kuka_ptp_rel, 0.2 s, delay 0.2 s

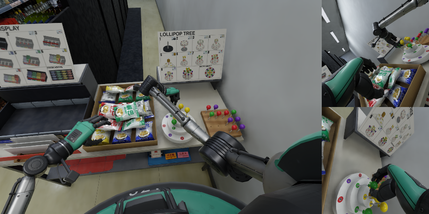R joints 29 1 -32 77 -27 -105 57, 497 -163 152, -25 -28 -93, 73 -68 1, 19, tips 15 29 124, 24 64 125, 6 64 125, -10 43 56, -22 42 51. L joints -26 23 4 121 75 -39 -58, 388 161 187, 43 -36 -82, -62 54 -57, 64, tips 15 -7 124, 21 -86 125, 4 -86 125, -12 -87 121, -27 -89 109. Torso joints 427. Base. Camera 77 -16 676, 62 -13 -77, -21 -98 0

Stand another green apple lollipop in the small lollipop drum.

R: PTP_REL {A1 -0.03, A2 -0.14, A3 -0.09, A4 -0.47, A5 -0.16, A6 0.27, A7 0.39}
R: GRIP(3.9)
L: PTP_REL {A1 0.00, A2 0.01, A3 0.02, A4 -0.02, A5 0.06, A6 -0.01, A7 -0.04}
L: GRIP(63.3)
